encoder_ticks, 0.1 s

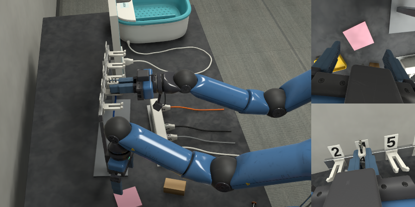R joints -28 45 71 -1 -30 1, 788 167 312, 88 47 -7, 47 -88 0, 13. L joints 12 49 65 0 -114 0, 670 335 112, 0 0 -100, 20 -98 0, 94. Torso joints 590. Camera 222 953 1180, 34 -63 -70, -89 -46 -1
1724,2555,2860,2040,1711,2057,13,2179,2602,2785,2051,755,2049,94,590

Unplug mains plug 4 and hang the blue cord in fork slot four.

1724,2555,2858,2040,1713,2057,53,2179,2602,2785,2051,756,2049,94,590
